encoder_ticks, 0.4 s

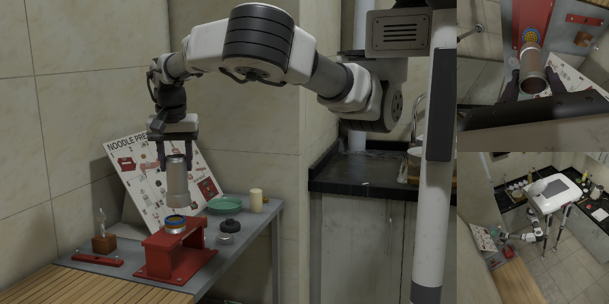R joints -76 111 90 120 67 68 -155, 663 60 238, 10 -20 -98, 91 41 1, 50. Torso joints 661. Base. Camera 126 920 501, 41 -88 -23, -91 -42 -4
1181,3308,3071,3412,2806,2823,288,50,661,0,0,2048

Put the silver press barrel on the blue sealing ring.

1150,3289,3096,3411,2826,2815,326,40,661,0,0,2048
